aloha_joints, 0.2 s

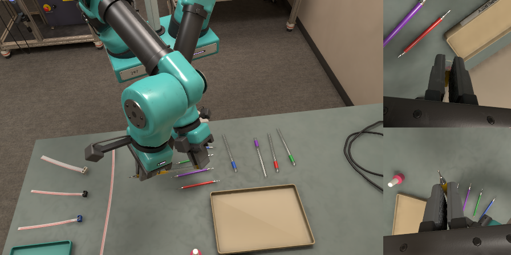R joints -10 47 69 -36 72 104, 764 -259 214, 3 -25 -97, -99 -16 1, 6. L joints -31 58 93 -81 37 38, 730 -119 97, 56 8 -82, 68 52 52, 10. Camera 1056 -261 719, -56 21 -80, 40 92 -4
[-0.534, 1.015, 1.620, -1.407, 0.644, 0.662, 0.10, -0.169, 0.825, 1.206, -0.629, 1.258, 1.812, 0.06]

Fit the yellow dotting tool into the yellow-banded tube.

[-0.534, 1.015, 1.620, -1.408, 0.644, 0.662, 0.00, -0.183, 0.833, 1.239, -0.633, 1.233, 1.848, 0.00]
